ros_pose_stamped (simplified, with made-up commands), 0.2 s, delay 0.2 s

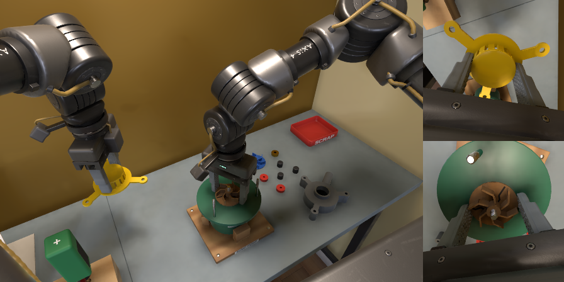R 437 45 924, 0 0 -100, 83 56 0, 65. L 517 282 1020, 0 0 -100, 90 -44 0, 55. Camera 70 231 1432, 71 -29 -65, -41 -91 -4
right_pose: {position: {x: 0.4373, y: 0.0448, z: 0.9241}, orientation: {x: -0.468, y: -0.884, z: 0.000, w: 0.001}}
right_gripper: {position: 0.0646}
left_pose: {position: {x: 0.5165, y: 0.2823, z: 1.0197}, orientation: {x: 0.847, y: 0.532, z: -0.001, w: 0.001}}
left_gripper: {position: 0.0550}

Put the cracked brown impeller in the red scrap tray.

right_pose: {position: {x: 0.4375, y: 0.0445, z: 0.9720}, orientation: {x: -0.468, y: -0.884, z: 0.000, w: 0.001}}
right_gripper: {position: 0.0547}
left_pose: {position: {x: 0.5162, y: 0.2822, z: 1.0199}, orientation: {x: 0.847, y: 0.532, z: 0.000, w: 0.001}}
left_gripper: {position: 0.0454}
